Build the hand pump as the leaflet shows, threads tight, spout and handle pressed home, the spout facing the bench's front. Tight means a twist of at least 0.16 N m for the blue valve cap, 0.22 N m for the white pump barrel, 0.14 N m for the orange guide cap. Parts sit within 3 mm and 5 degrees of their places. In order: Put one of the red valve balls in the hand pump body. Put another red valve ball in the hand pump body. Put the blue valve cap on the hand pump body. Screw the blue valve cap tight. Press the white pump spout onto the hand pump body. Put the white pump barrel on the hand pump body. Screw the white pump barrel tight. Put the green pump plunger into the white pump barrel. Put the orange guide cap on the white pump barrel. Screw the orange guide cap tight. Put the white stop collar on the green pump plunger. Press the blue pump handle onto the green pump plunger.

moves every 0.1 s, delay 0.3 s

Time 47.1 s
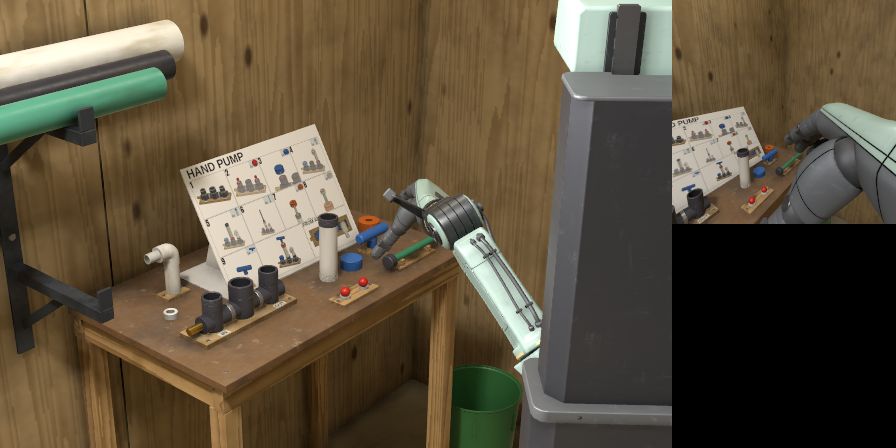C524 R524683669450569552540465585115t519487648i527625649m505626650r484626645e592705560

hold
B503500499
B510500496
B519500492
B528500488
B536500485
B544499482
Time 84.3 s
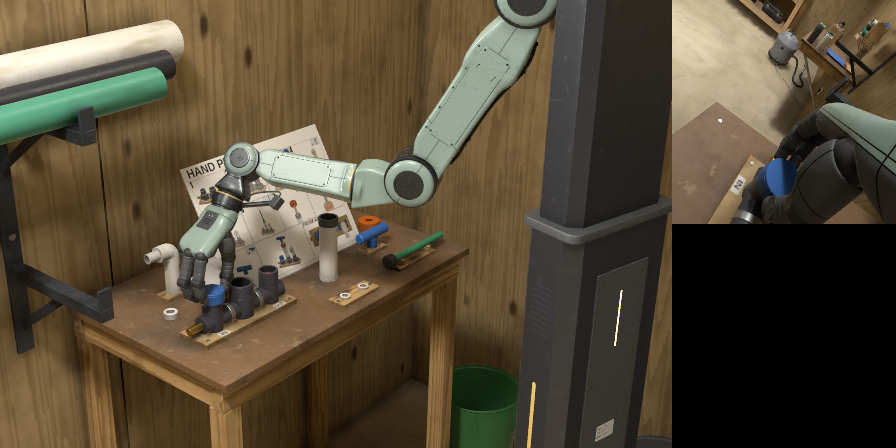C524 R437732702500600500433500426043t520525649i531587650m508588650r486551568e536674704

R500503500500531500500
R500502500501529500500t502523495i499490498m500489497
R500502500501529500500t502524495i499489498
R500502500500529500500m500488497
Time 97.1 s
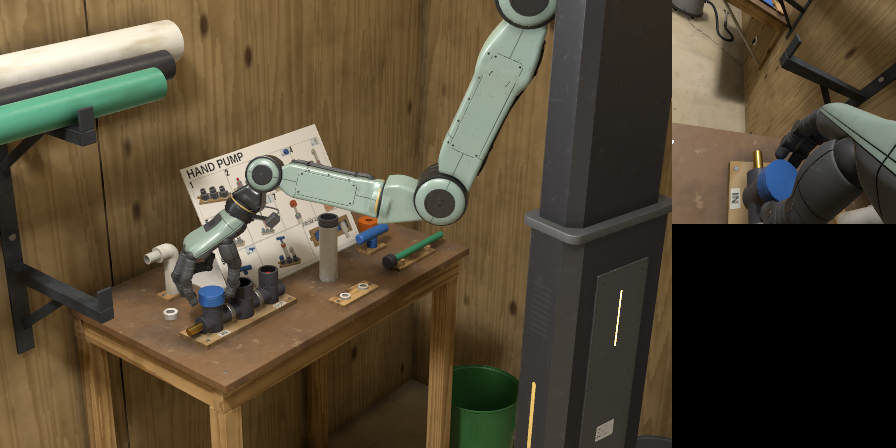C524 R436733701500600500406500466054t519519649i531593650m508592650r486548580e549680698

R500500501500464499500
R501500500500464499500
R501500500500464499500
R500500500499466499500
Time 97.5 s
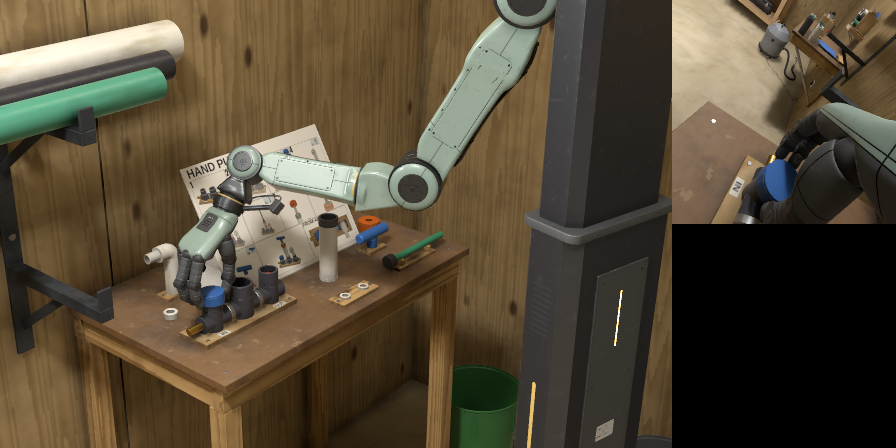C524 R436733701499600501435500424054t519519649i531593650m508592650r486548580e537675703

R500499500499472499500
R501499500500480500500
R501499500500490500500
hold
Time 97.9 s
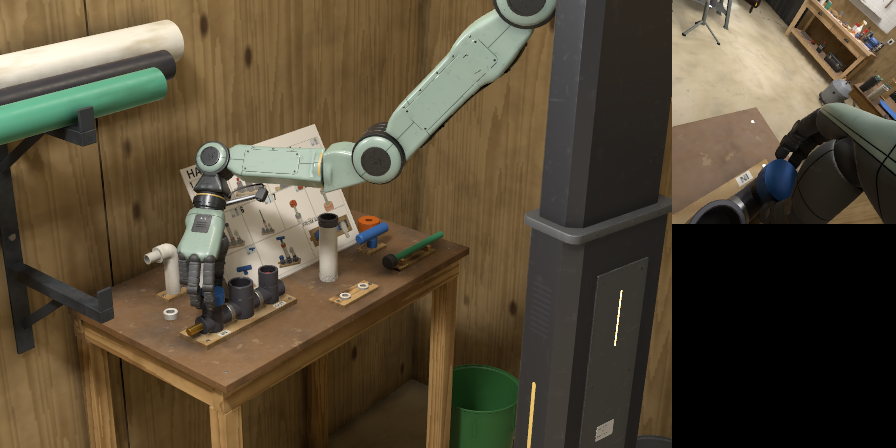C524 R436733701500600500482500402054t519519649i531593650m508592650r486548580e520663709

hold
hold
Rt500503500i499497500m500497500
R500501500501501500500t500505500i499494500m500494500
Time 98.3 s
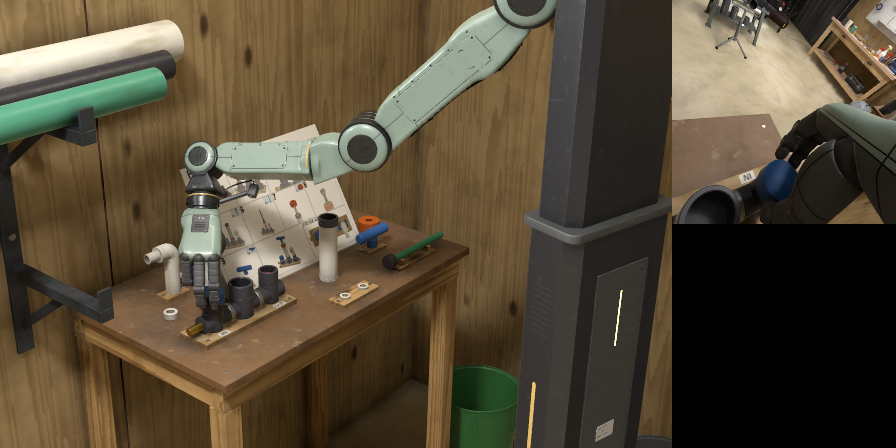C524 R437733701500600499496499400054t519519649i531593650m508592650r486548580e514658710

R500500500501502500500t500505500
R500500500500503500500t500501500i500499500m500499500
R500500500499509500500t501515497i500494499m500494498r500501499
R500500500500517500500t503535490i499485496m500485494r500500497
R500500500500525500500t506549481i498477493m499478491r500500496
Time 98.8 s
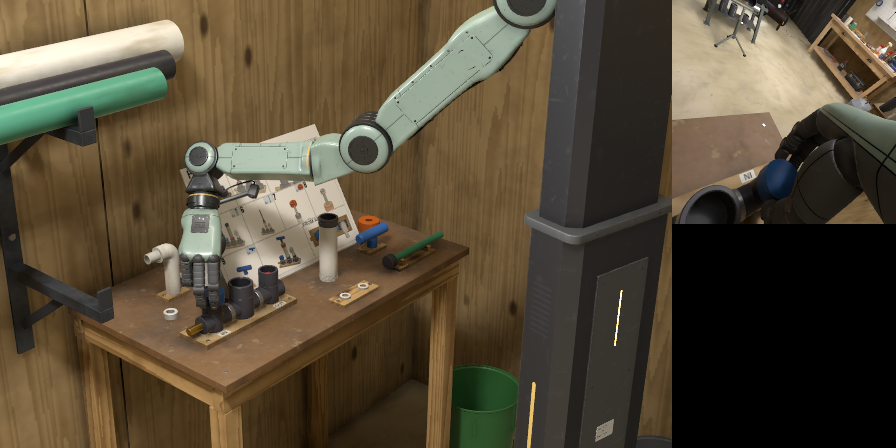C524 R437733701500600500494500400047t519521649i530588650m508588650r486548580e515658710

R500500499500532500500t505543485i498480495m499481493
R500499499500536500500t505541487i498479495m499480494r500500497
R500499499500538501500t504537489i498481496m500482495r500500497
R500500499500537501500t504531492i498485497m500485496r500500497
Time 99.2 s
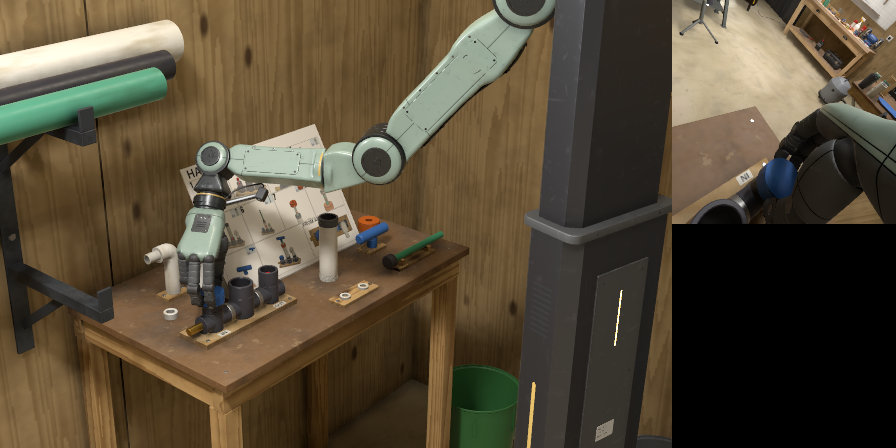C524 R436733702500600500470500405043t519525648i531587650m508586649r486548577e523665708

R500500499500535501500t503524495i498489498m501489497r500501497
R499500499501533500500t503516497i498493499m501493498r500501497
R499500499501531500500t502512498i499495499m500495499r500501497
R500500499500530501500t502509499i499496499m500497499r500501497
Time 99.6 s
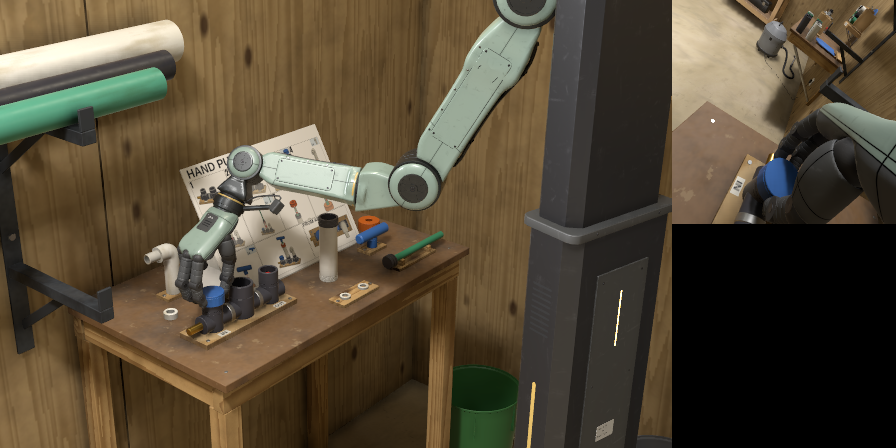C524 R437733702500600500424500435043t519524649i532586650m507586650r486548573e539676703

R500500499500529501500
R500500500501528500500t503515498i499494499m500494499r500502499
R500500500501528500500t504522495i499490498m500490497
R499500499500528500500t504526494i499488498m500488497
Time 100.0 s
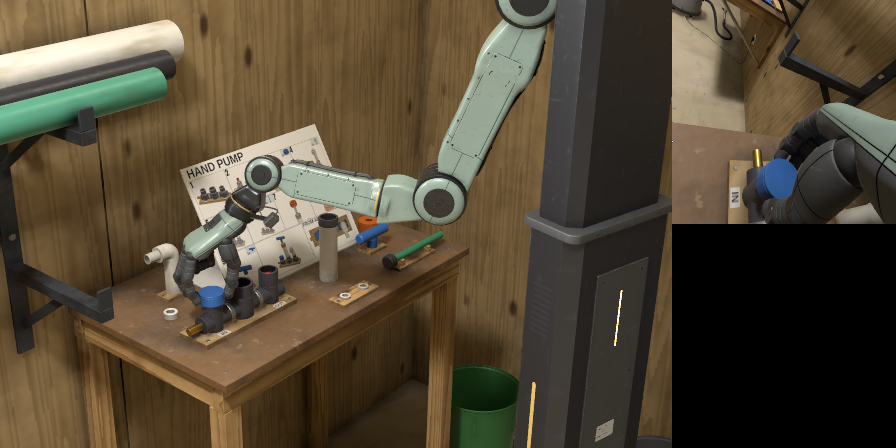C524 R436733702500600500402500478045t519523649i531587650m508586650r486550569e549680697

R499500499500528500500i499487497m500488496r500500499
R499499499501529500500r500500499
R499499499501529500500t503524495i498488498m500489497
R499499500501529500500t503523495i498489498
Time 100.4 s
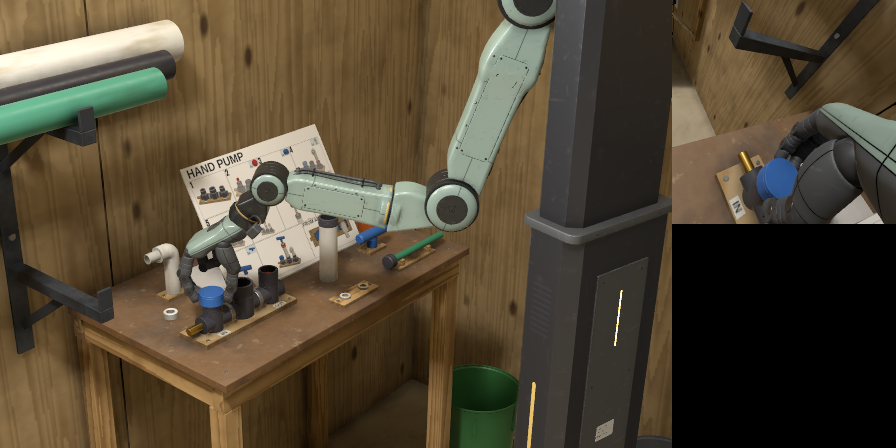C524 R437733702500600499402500521044t519524649i531587650m508586650r486551568e553682693

R499499500500531500500m500490497
R499500500500533500500t503522495
R499500500501535500500t503521496i499490498
R499499500501537500500m500491498
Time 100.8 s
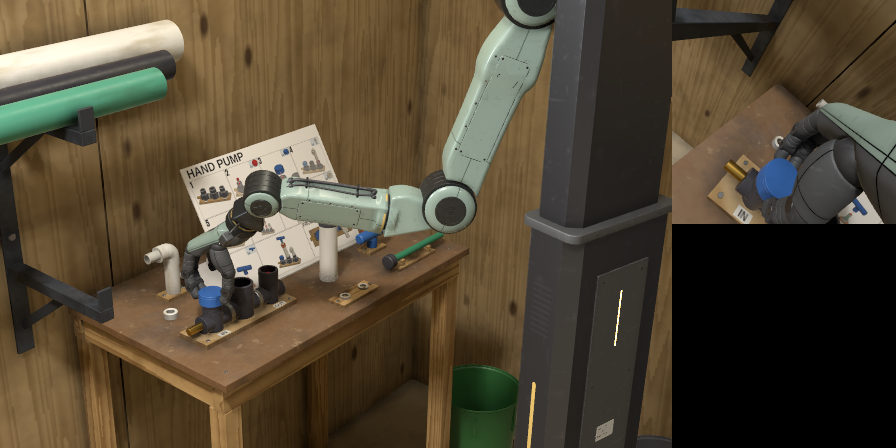C524 R437733702500600500421500561044t519524649i531587650m508586650r486551567e549681690

R499499500500538499500
R499500500500537499500
R499499500501537499500
R499499500501536499500t503519496i498491498
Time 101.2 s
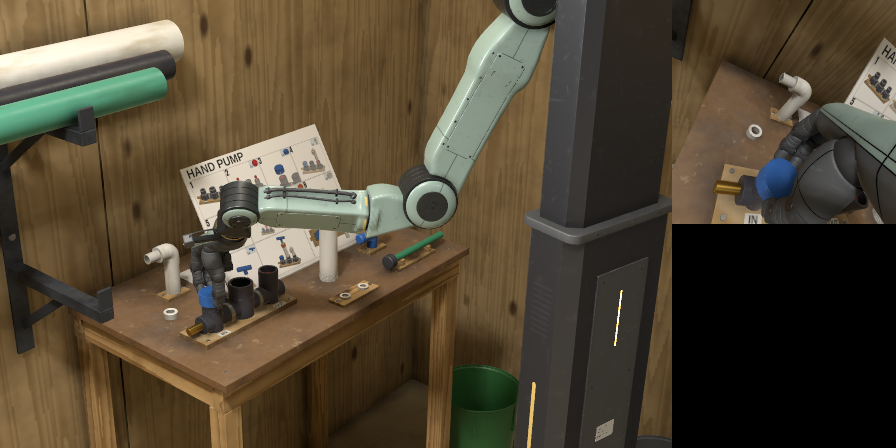C524 R437733702499600500463500593044t520523649i531587650m508586650r486551567e538676686

R499499500500530500500m500492497
R499499501500523500500
R499499501500514499500t503520496i499490498m500491497
Rt503524495i499488498m500489497
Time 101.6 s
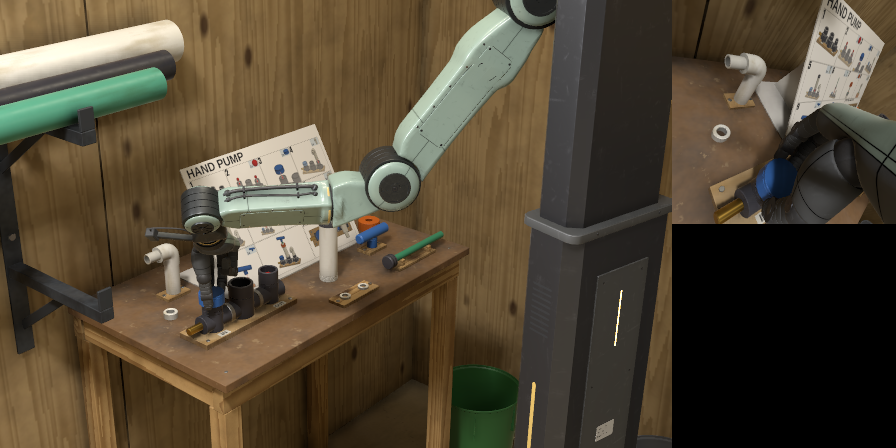C524 R437733702500600500518500598044t520523649i531587650m508586650r486551567e520665682

Rt503526494
hold
Rt503521496i498490498m500490497
Rt501509499i499496499m500496499
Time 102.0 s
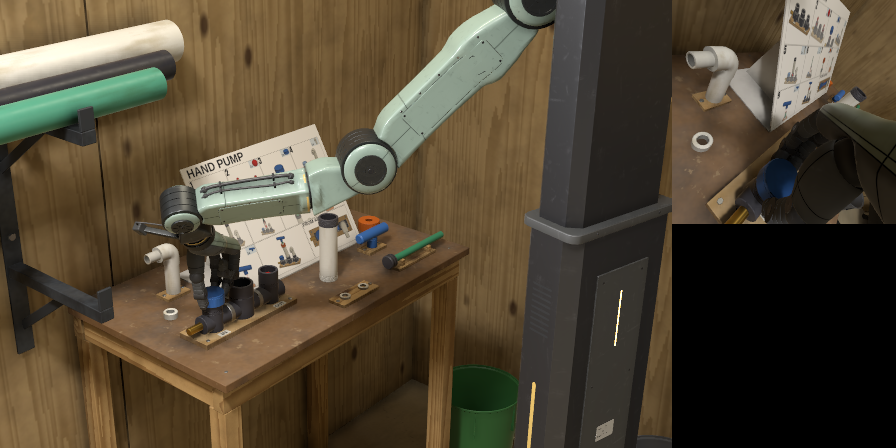C524 R437734702500600500540500592044t519523649i531587650m508586650r486551567e512658682

Rt500499500i500501500m500501500
R499499501500499501500
R499499501500497501500i500501500m500501500
R500500500500492500500t501500500i500501500m500501500
R500500500500485500500t501499500i500503500m500502500
R500500500500477500500t500496500i500504500m500505500
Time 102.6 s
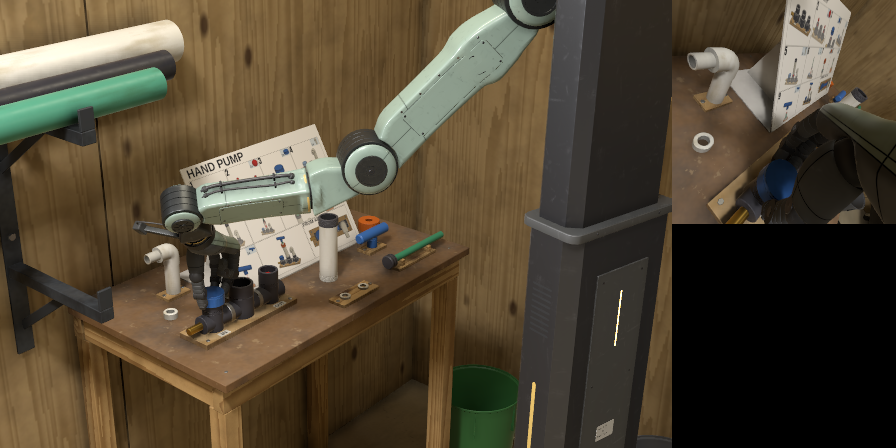C524 R437733702500600500538500592047t519521649i531588650m508588650r486551567e512658682

R501500500500470500500t500495500
R501500500500466500500t500498500i500502500r500499502
R500501500500463500500t500501500r500499506
R500501500500462501500r500499506
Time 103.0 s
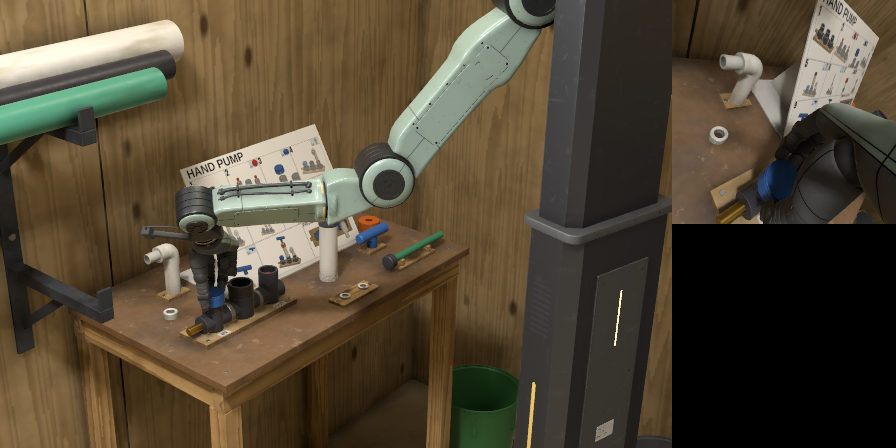C524 R436733702500600500511500599053t520519649i531591650m508591650r486551567e520665683

R500500500500463501500t500502500r500499507
R500500500500465501500r500499506
R500500500500467501500r500498505
R500501500499468500500r500499503
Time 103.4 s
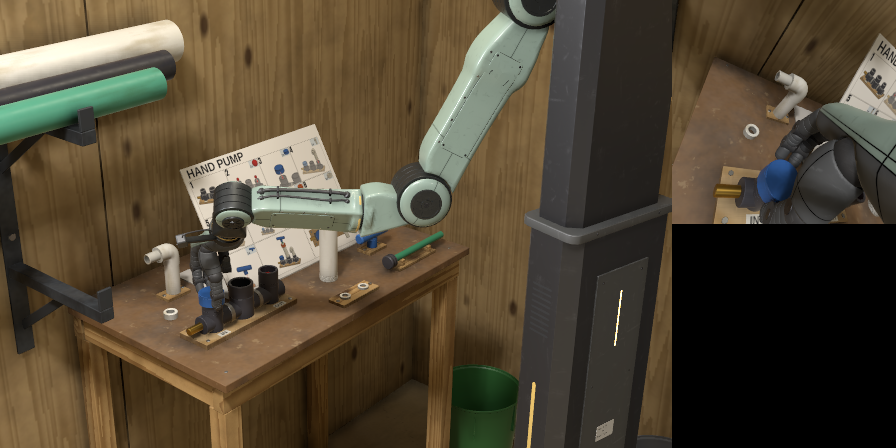C524 R436733702501600500455500589055t520519649i531592650m508593650r486550573e537675686

R500501500499469500500
R500500500499471501500r500500501
R500500500499472501500
R500500500499472500500
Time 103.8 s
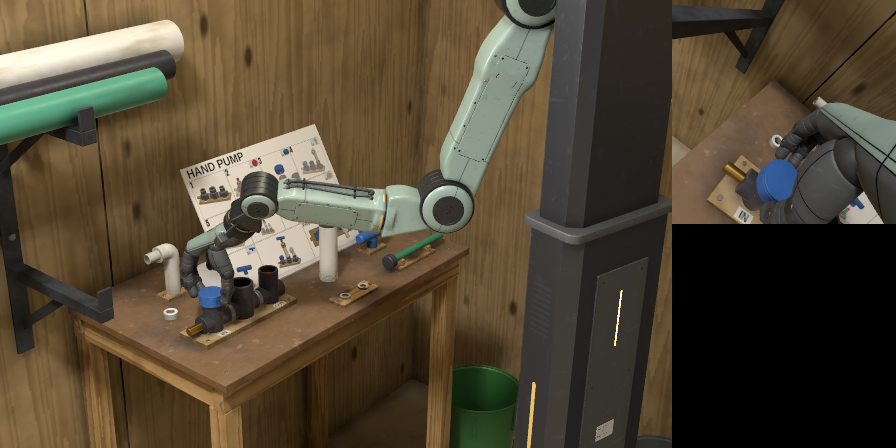C524 R436733702501600500417500556054t520519649i531592650m508593650r486548579e549680690

R500500500500472500500
R500501500500473500500
R500501500499473500500
R499500500499472500500
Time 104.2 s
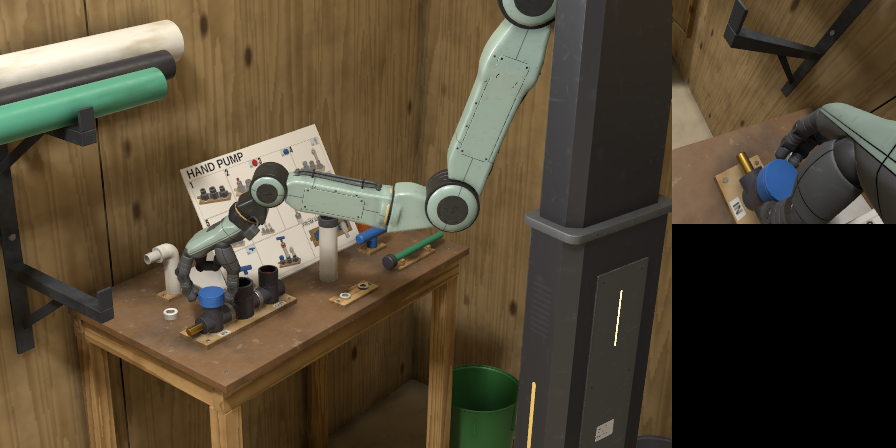C524 R436733702500600501401500515054t520519649i531593650m508593650r486548580e552681693

R500500500499471500500
R500500500499470500500
R500500500500468500500
R500500500500467499500
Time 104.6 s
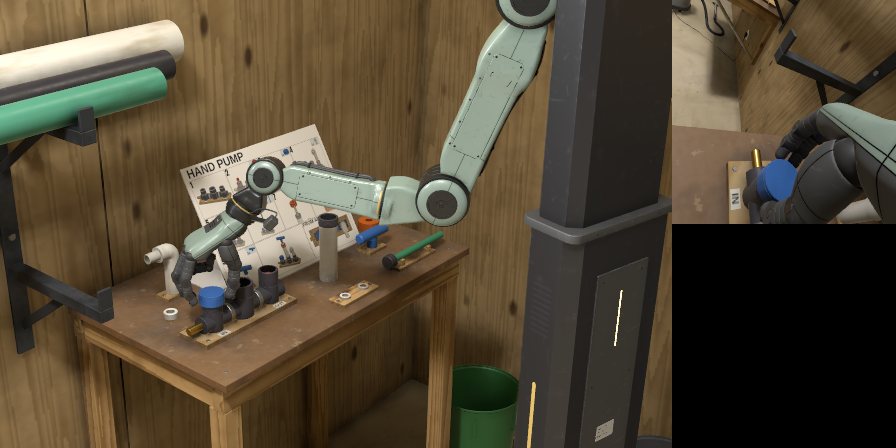C524 R436733701500600501404500472054t520519649i531593650m508593650r486548580e549680697

R500500500500465499500
R500499501499463499500
R501499500499464499500
R501500500500465499500
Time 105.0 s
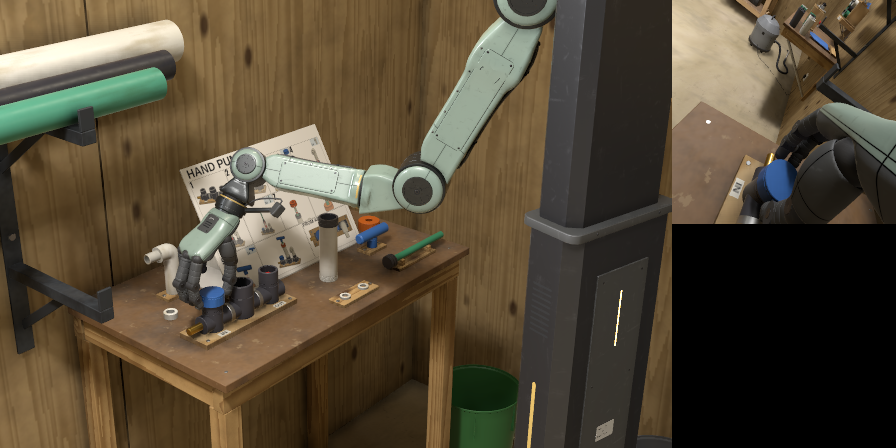C524 R436733701500600501429500429054t520519649i531593650m508593650r486548580e539676702

R501500500500469499500
R500499500500475499500
R500499500500485500500
hold
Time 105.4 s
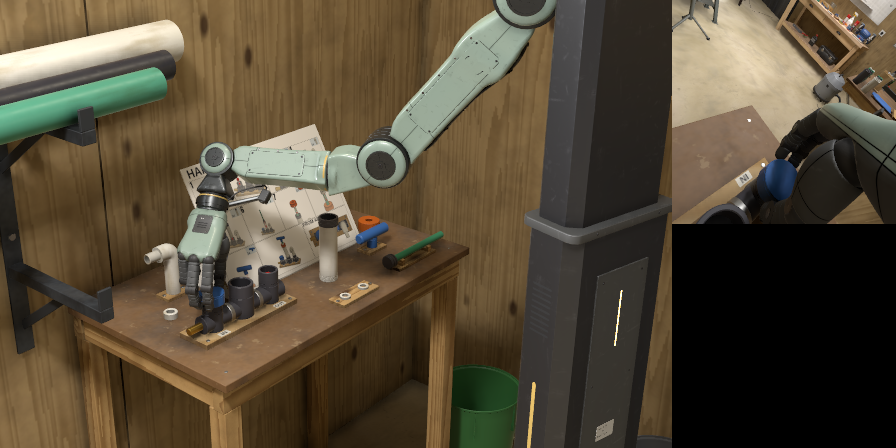C524 R437733701499600500477500403054t520519649i531593650m508593650r486548580e523665708

hold
R501500500t500501500i500499500m500499500
Rt500504500i500495500m500495500
R501501500500501499500t500505500
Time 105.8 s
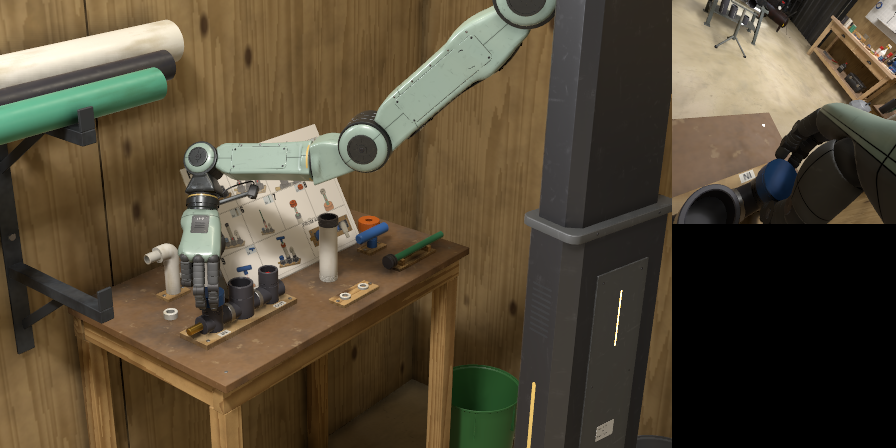C524 R436733701499600500495500400054t520519649i531593650m508593650r486548580e514658710

R501500500500503500500t500501500i500495500m500494500
R501500500500509500500t500506499m500498499
R500500500500517500500t502527494i499488497m500489496r500500497
R500500500500526500500t505547484i498479494m499480492r500500496
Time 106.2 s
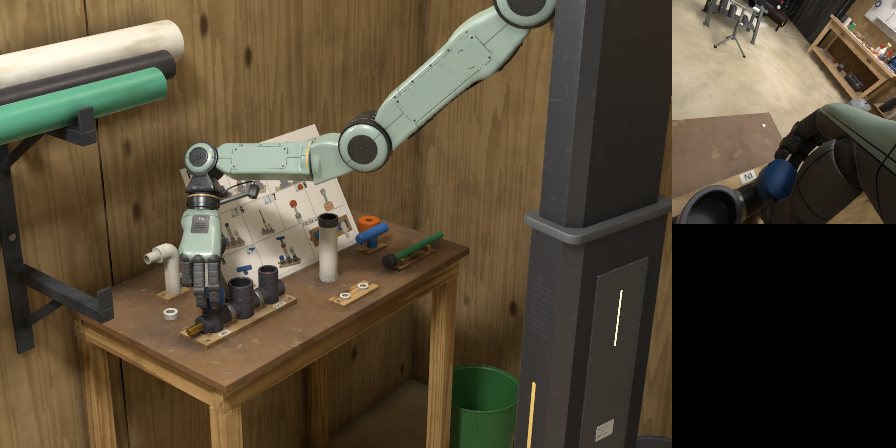C524 R437733701500600500494500400048t519521649i531588650m508589650r486548580e514658710

R500500500500532500500t506550481i497477493m499478491
R499500500501536501500t506548483i497477494m499477492r500500496
R499500500501537501500t505543485i497479494m499478493
R499500500500536501500t504538488i498482495m499482494r500500497
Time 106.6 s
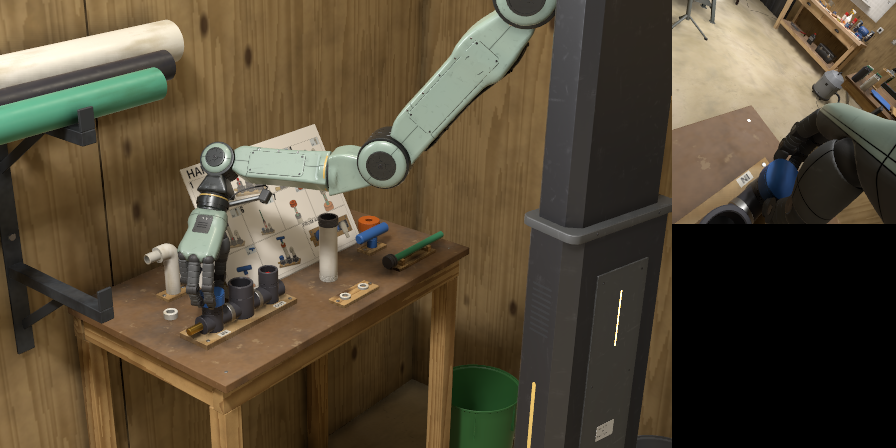C524 R437734701501600500463500407043t519524648i531586650m508587649r486548577e523665708

R499500500500535500500t504531492i498485497m500485496r500501497
R499500500500533500500t503523495i498489498m500489497r500501497
R499500501500531501500t502516497i498493499m500492498r500501497
R500500500501529501500t501510498i499495499m500495499r500501497
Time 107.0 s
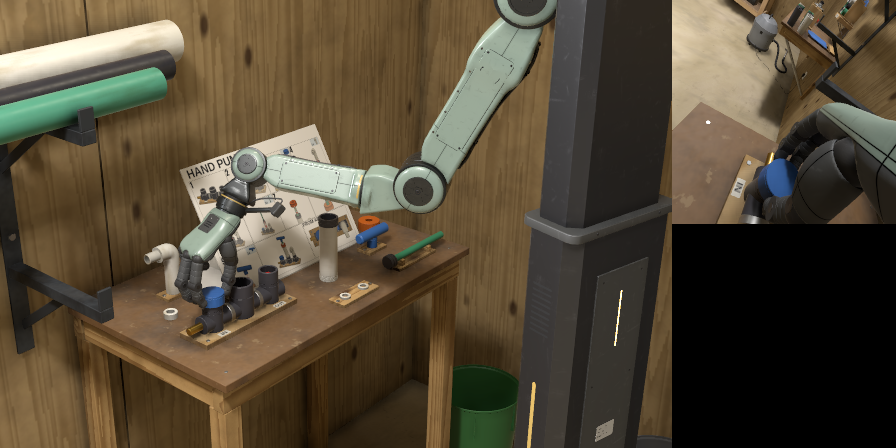C524 R437734701500600500419500441043t519524648i531586650m507587649r486548573e540676703

R500500500501528500500t500509499i499496499m500496499r500501497
R500500501500528500500t500512498i499494499m500494499r500501498
R500500501500528500500t501521496i499490498m500490497r500501500
R500500500500528500500t502529493i498486497m500486496
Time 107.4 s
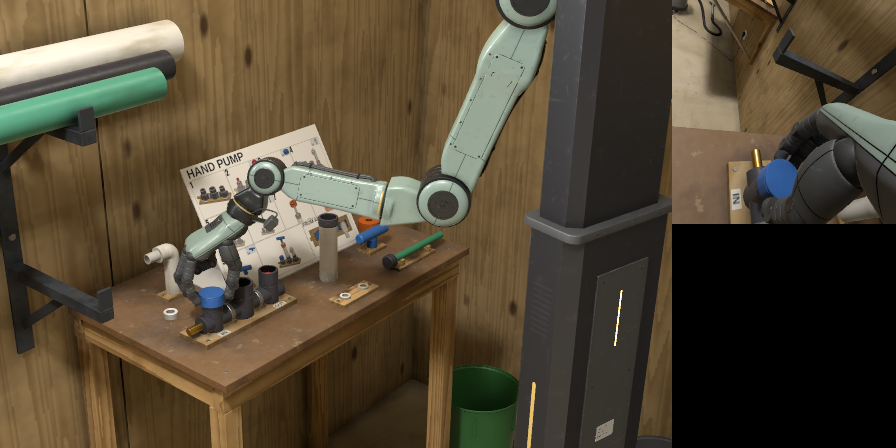C524 R437733701500600500401500484045t520523649i531587650m508587650r486550569e550681697

R500500500500528500500t502530493i498486497r500501500
R500500501501528500500i498486497m499486496
R500500501501528500500t503528493
R500500501500529500500t502526494i498488497m499487496
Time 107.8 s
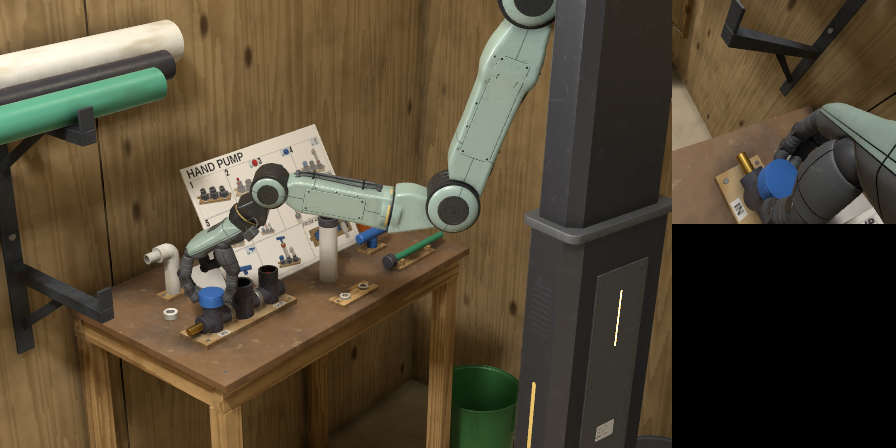C524 R437734701500600500404500527044t519524649i531586650m508587650r486551568e553682693

R501500501500531499500t502525495m500488497
R501500501500532499500t502524495i499489498m500489497
R501500501500534500500t501523495
R501500501500536500500t501522495
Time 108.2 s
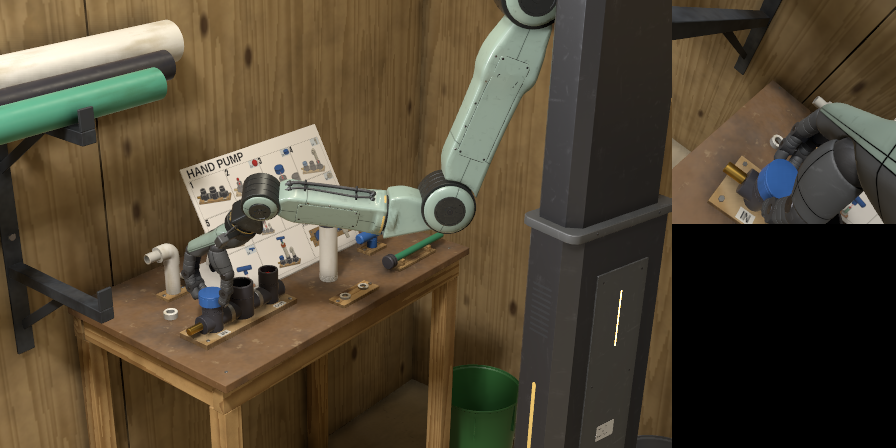C524 R437734702499600500425500566043t520524649i531586650m508587650r486552568e550681690

R501500501500537499500t501521496i498490498m500490497
R501500501500537499500t501520496m500491497
R501500501500537499500t500519496i498491498
R501500500500536499500
